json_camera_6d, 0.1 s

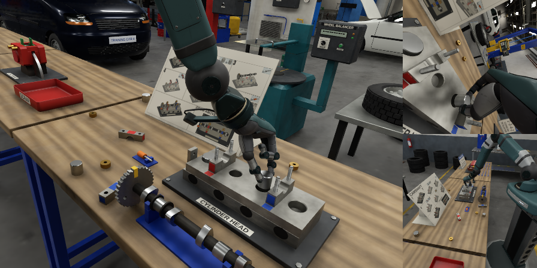R 133 80 595, 23 97 10, 75 -24 61, 12, tips 15 27 124, 15 63 125, 7 44 63. Base. Camera 1279, 7 -89 -45
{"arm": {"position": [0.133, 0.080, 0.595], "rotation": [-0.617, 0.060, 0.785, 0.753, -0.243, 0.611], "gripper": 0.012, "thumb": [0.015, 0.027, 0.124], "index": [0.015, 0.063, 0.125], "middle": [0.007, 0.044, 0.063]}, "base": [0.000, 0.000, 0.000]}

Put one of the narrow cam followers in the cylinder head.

{"arm": {"position": [0.133, 0.081, 0.597], "rotation": [-0.619, 0.059, 0.783, 0.751, -0.245, 0.612], "gripper": 0.000, "thumb": [0.017, 0.046, 0.117], "index": [0.018, 0.045, 0.118], "middle": [0.007, 0.044, 0.063]}, "base": [0.000, 0.000, 0.000]}
